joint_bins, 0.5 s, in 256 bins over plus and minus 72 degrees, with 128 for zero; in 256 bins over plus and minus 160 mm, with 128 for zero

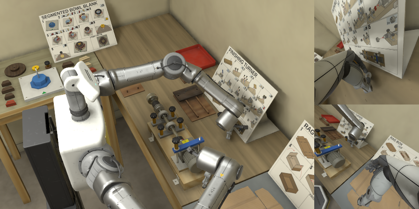R joints 55 91 -45 119 -80 62 -159, 477 -264 247, -22 12 -97, 89 43 -14, 89, tips 10 -2 134, 25 104 136, 6 104 135, -12 104 131. L joints 92 24 -111 62 -102 81 -51, 703 131 16, 2 4 -100, -37 -93 -5, 6, tips 17 -35 122, 18 -66 124, 7 -48 71, -11 -45 63. Torso joints 711. Base. Camera 127 -1173 1492, 14 73 -66, 96 -26 -9

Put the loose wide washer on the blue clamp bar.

128 128 128 128 128 128 128 219 128 128 128 128 128 128 128 128 128 128 128 128 129 129 128 129 128 129 128 0 128 128 128 128 128 128 128 128 128 128 128 128 128 128 128 128
